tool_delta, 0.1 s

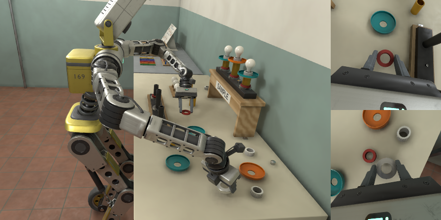R 239 571 652, 38 86 34, 66 0 -75, 53. L 147 562 1188, 5 77 -64, -100 0 -7, 46. Base. Camera 618, 3 43 90, 100 -7 0

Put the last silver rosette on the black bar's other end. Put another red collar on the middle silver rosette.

R541451500512500479486 L519534452491500511482 B500500500
